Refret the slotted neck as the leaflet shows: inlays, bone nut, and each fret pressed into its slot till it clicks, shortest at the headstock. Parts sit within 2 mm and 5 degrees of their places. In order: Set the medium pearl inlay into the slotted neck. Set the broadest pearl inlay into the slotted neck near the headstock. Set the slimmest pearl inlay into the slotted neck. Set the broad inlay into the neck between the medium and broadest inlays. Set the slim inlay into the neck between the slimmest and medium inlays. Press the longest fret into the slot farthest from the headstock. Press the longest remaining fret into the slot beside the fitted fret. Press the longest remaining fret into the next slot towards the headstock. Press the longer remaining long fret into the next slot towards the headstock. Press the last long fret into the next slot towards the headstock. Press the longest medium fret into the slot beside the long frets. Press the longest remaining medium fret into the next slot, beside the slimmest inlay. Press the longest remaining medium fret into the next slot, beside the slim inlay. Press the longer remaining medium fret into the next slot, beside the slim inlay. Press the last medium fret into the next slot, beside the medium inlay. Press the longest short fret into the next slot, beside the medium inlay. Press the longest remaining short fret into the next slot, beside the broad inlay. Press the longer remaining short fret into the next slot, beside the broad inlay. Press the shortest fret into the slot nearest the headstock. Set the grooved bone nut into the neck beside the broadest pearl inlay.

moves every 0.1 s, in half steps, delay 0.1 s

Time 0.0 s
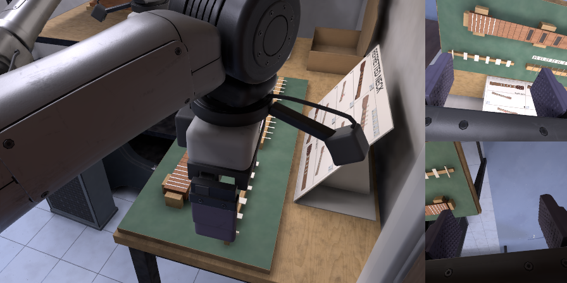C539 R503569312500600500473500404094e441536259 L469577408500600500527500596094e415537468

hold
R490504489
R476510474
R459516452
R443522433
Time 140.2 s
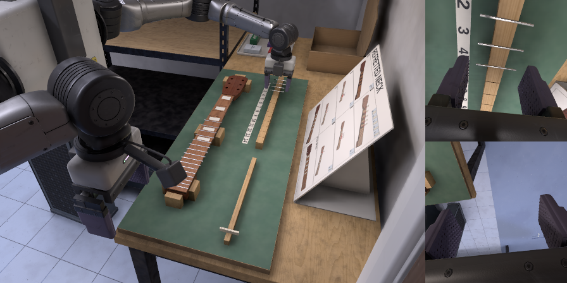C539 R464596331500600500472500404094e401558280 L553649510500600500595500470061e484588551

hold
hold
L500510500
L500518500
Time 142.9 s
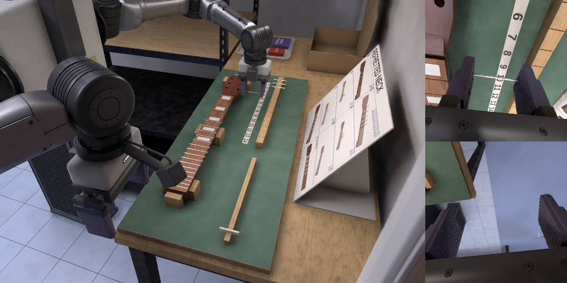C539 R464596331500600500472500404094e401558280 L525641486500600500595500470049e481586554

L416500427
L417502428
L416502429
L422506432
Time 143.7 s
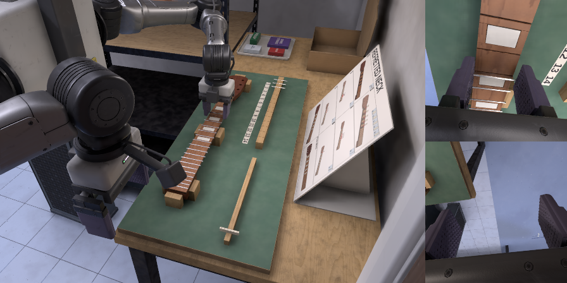C539 R464596331500600500472500404094e401558280 L499645463500600500595500470049e490593544

L500500500
hold
hold
L500504500
L502508501
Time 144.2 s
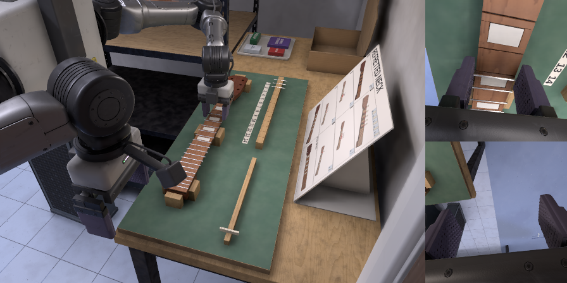C539 R464596331500600500472500404094e401558280 L499645463500600500595500470049e490593544

L500510500
L500508500
L500508500
L500512500
L500514500
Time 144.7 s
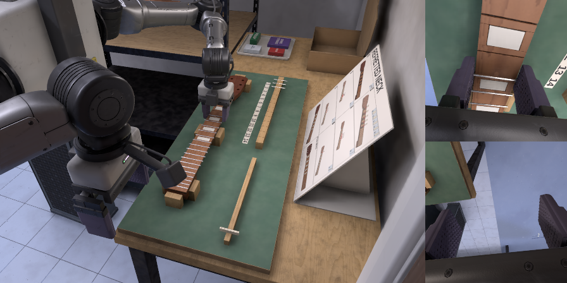C539 R464596331500600500472500404094e401558280 L499647463500600500595500470049e490594544

L500516500
hold
hold
hold
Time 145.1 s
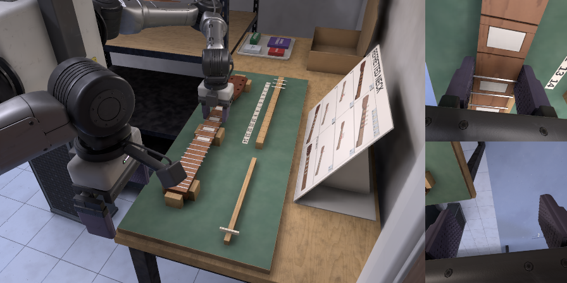C539 R464596331500600500472500404094e401558280 L499647463500600500595500470049e490594544

L500504500
L500496500
hold
L502494501
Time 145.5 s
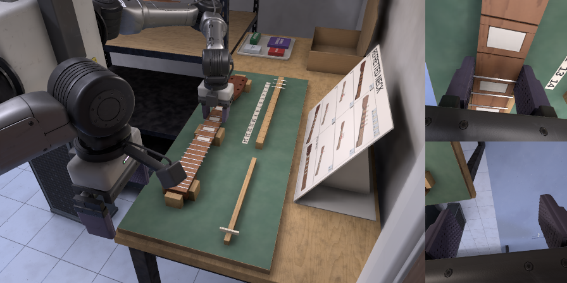C539 R464596331500600500472500404094e401558280 L499647463500600500595500470049e490594544

hold
L502496501
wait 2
L500500500
L502502501500500500510
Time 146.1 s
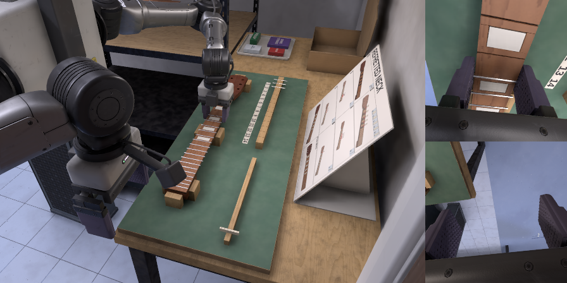C539 R464596331500600500472500404094e401558280 L499647463500600500595500470049e490594544

hold
hold
hold
hold
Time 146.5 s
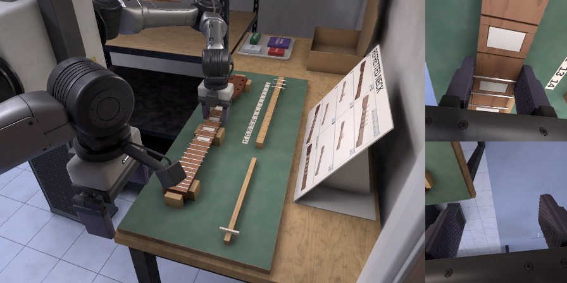C539 R464596331500600500472500404094e401558280 L499647463500600500595500470055e490594544

L500500500
hold
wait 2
L500492500
L502482504500500500503
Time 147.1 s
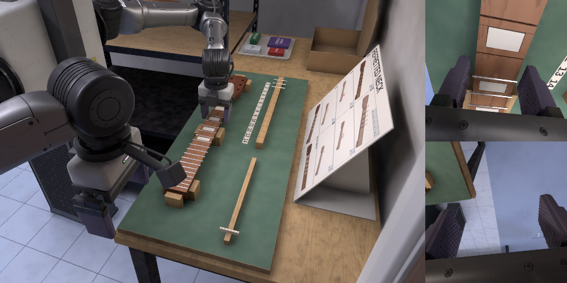C539 R464596331500600500472500404094e401558280 L499647463500600500595500470059e490594544

L523474521
L543472542
L562482560
L573492569
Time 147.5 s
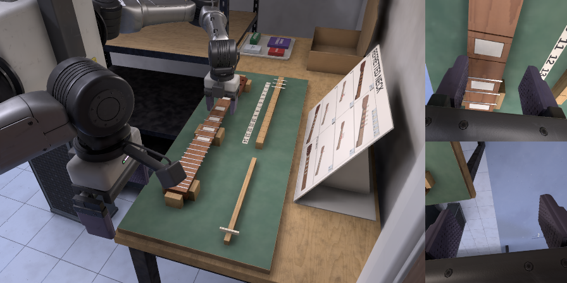C539 R464596331500600500472500404094e401558280 L507642471500600500595500470062e486590549

L579498575
L579500575e476478525
L579500575
L579500575
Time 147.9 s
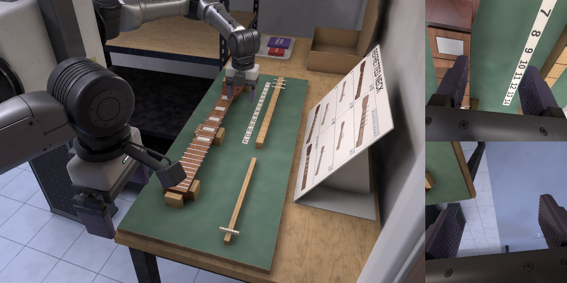C539 R464596331500600500472500404094e401558280 L524641486500600500595500470062e481586555

L579500575
L579500575
L579500575
L577502574
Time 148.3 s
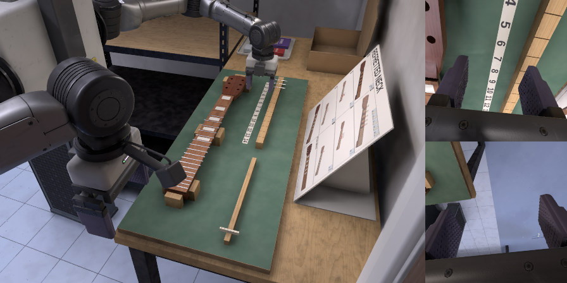C539 R464596331500600500472500404094e401558280 L540641502500600500595500470062e480585556

L576510571
L571520565
L548534545
L526540523
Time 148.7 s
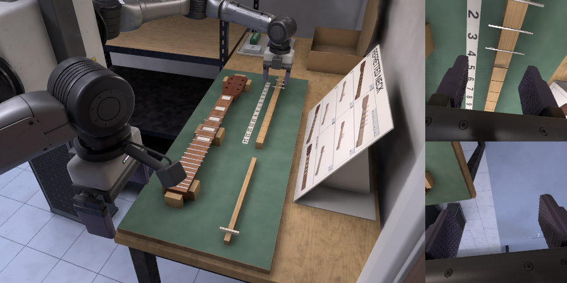C539 R464596331500600500472500404094e401558280 L554645516499600500595500470062e482587553

L509530505
hold
hold
hold
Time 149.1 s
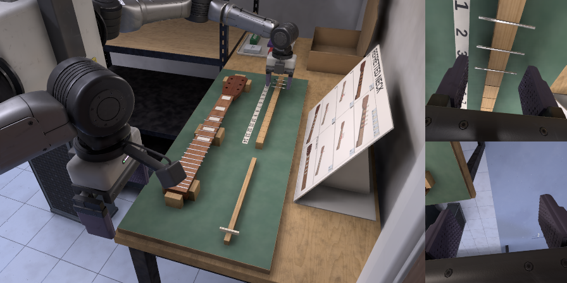C539 R464596331500600500472500404094e401558280 L555649516500600500595500470062e483588552

L500508500
L500516500
L500516500
L500510500
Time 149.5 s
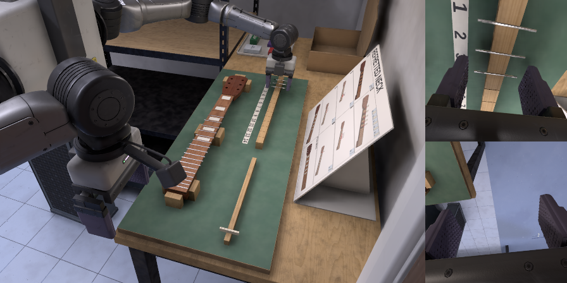C539 R464596331500600500472500404094e401558280 L555651516500600500595500470062e483589552

hold
hold
L500500500500500500476
hold
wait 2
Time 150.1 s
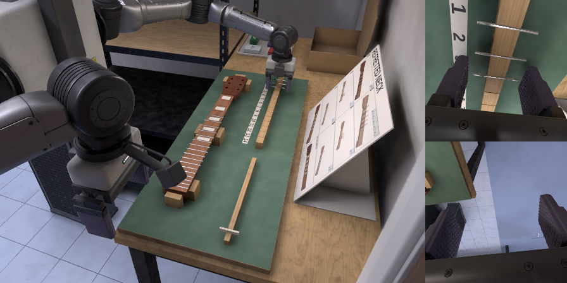C539 R464596331500600500472500404094e401558280 L555652516500600500595500470057e483589552

hold
hold
hold
hold
L498476496
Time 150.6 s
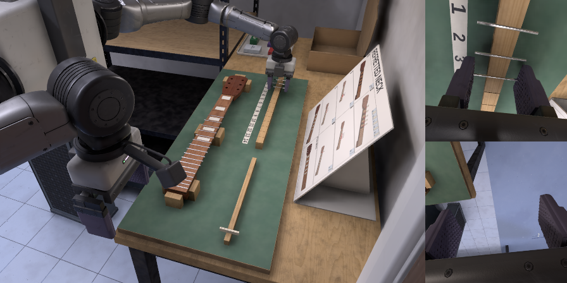C539 R464596331500600500472500404094e401558280 L555652516500600500595500470049e483589552

L489454491e495478509
L466448471
L441458451
L422478435
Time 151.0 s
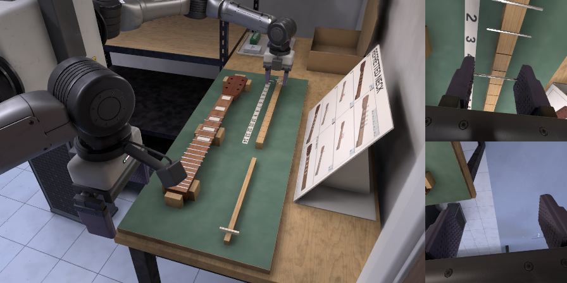C539 R464596331500600500472500404094e401558280 L549643511500600500595500470049e481585555

L418492430
L417500428
L418500430
L416500429
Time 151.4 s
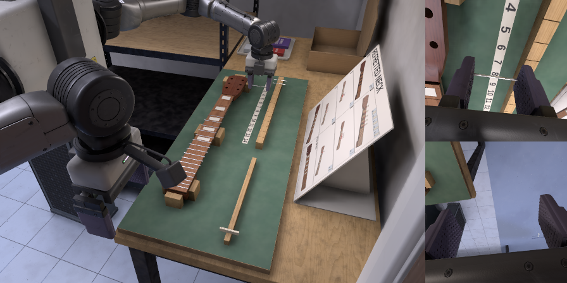C539 R464596331500600500472500404094e401558280 L532641496501600500595500470049e478585557

L416502429
L417502428e513502489
L417502428
L418502430
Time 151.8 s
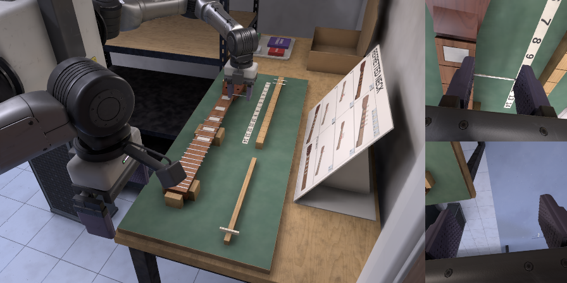C539 R464596331500600500472500404094e401558280 L515641481501600500595500470049e480586555

L421506434
L441516451
L465522470
L485518486
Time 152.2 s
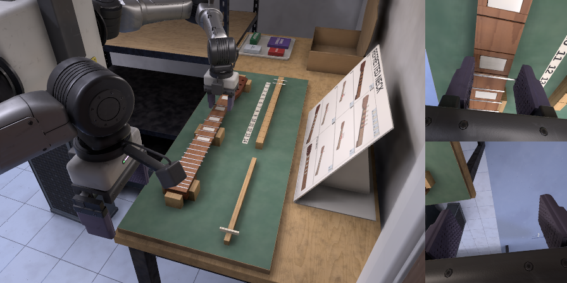C539 R464596331500600500472500404094e401558280 L502644471500600500595500470049e485590550

hold
hold
hold
L500502500
L500506500
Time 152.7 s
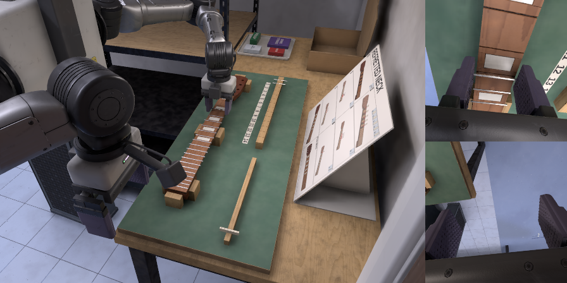C539 R464596331500600500472500404094e401558280 L501645470500600500595500470049e485591550

L500508500
L500510500
L500510500
L500512500
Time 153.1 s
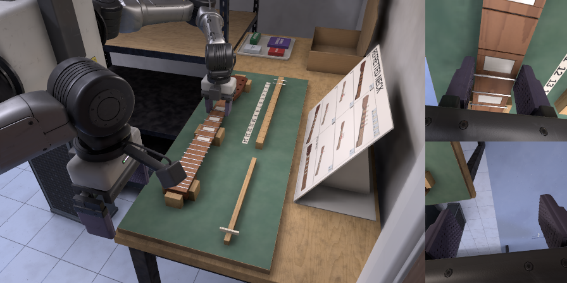C539 R464596331500600500472500404094e401558280 L501647470500600500595500470049e485591550

L500514500
L500516500
hold
hold
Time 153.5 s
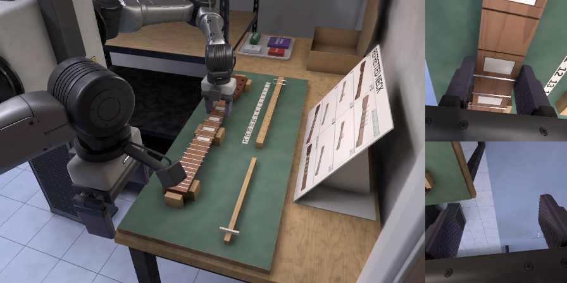C539 R464596331500600500472500404094e401558280 L501647470500600500595500470049e485592550

hold
L500504500
L500496500
hold
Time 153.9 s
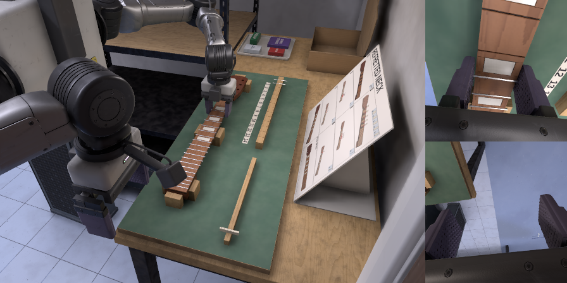C539 R464596331500600500472500404094e401558280 L501647470500600500595500470049e485592550

L500494500
hold
hold
hold
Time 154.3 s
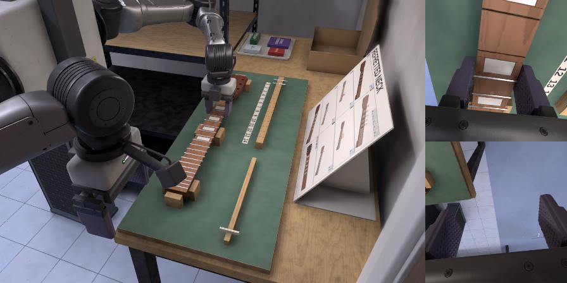C539 R464596331500600500472500404094e401558280 L501647470500600500595500470049e485592550

L500500500
L502504501500500500510
hold
hold
L500500500
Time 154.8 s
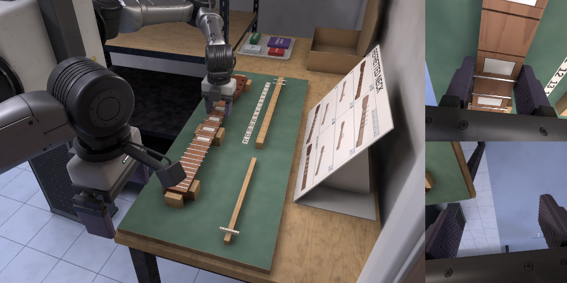C539 R464596331500600500472500404094e401558280 L501647470500600500595500470057e485592550

hold
hold
hold
L500492500
L502482504500500500503
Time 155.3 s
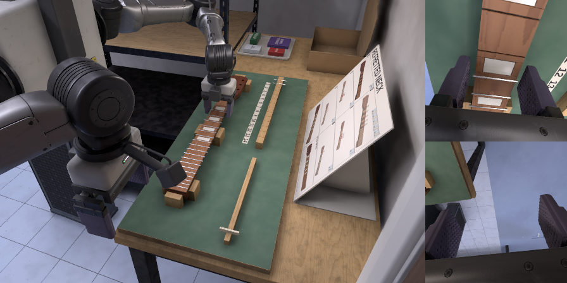C539 R464596331500600500472500404094e401558280 L501647470500600500595500470059e485592550

L522474522
L543472542
L565480559
L575492570
